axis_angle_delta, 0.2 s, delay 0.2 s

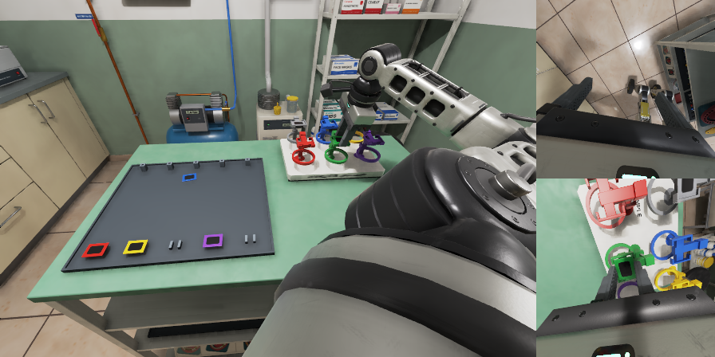R 227 -630 986, 21 -16 -96, 61 -75 26, 30. L 420 358 1068, 0 0 -100, 0 -100 0, 110. Base. Head -55 40. Camera 89 -70 1283, 44 -63 -64, -82 -57 0

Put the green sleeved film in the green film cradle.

right position: 0.0 0.0 -0.2; rotation: 0.61 0.79 -0.01 4.9; gripper: 2.0
left position: 0.0 0.0 0.0
